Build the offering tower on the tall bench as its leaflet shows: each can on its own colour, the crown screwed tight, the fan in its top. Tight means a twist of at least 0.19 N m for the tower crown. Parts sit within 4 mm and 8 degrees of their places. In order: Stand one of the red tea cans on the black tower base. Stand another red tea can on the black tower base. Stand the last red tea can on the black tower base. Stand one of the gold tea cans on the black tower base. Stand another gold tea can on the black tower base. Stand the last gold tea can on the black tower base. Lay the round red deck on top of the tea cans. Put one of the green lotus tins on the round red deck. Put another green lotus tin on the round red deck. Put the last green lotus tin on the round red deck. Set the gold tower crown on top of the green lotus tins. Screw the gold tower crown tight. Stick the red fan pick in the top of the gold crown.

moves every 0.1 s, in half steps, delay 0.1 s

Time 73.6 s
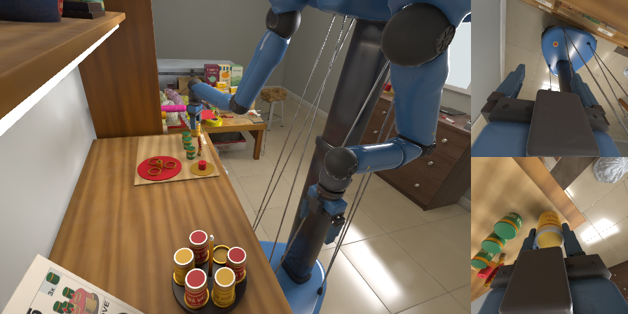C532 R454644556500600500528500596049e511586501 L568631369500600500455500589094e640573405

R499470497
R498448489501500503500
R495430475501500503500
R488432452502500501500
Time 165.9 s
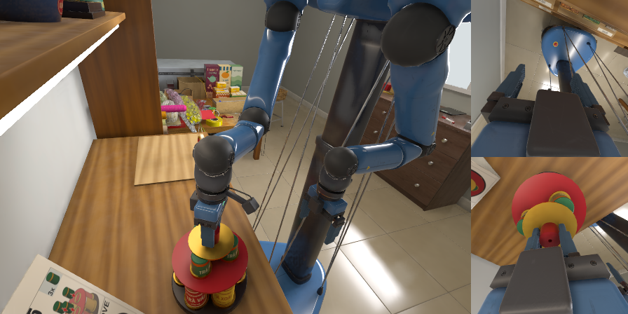C532 R493617345500600500527500596038e519573419 L568631369500600500455500589094e640573405

R501500498500532500500
R501500498500526500500
R501500498500520500500
hold
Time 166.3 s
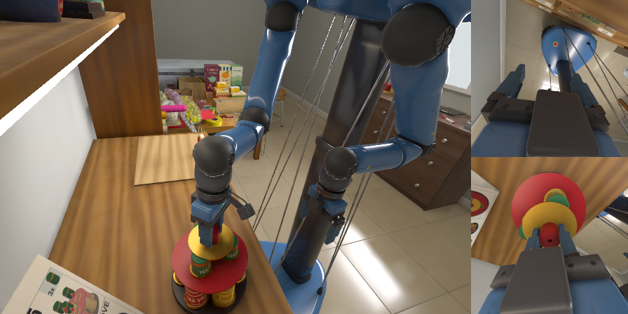C532 R493617345500600500546500589037e519572419 L568631369500600500455500589094e640573405

hold
R500500500500502500515
R500500500500502500513
hold
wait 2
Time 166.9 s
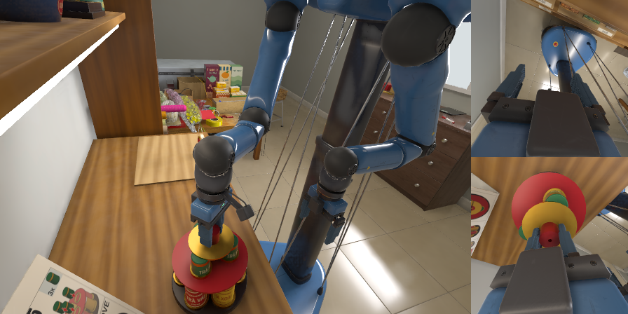C532 R493617345500600500548500588040e519573419 L569631369500600500455500589094e640573405

hold
hold
hold
R500486500
R500470500499500502482
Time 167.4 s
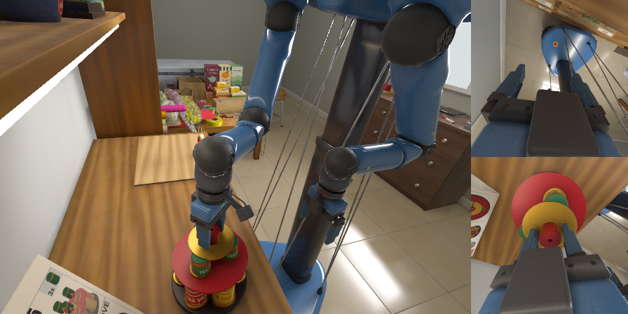C532 R493617345500600500549499587050e519573419 L568631369500600500455500589094e640573405

R497456501496494502500
R494452506494486501500
R481464521492476505500
R467484540490470508500
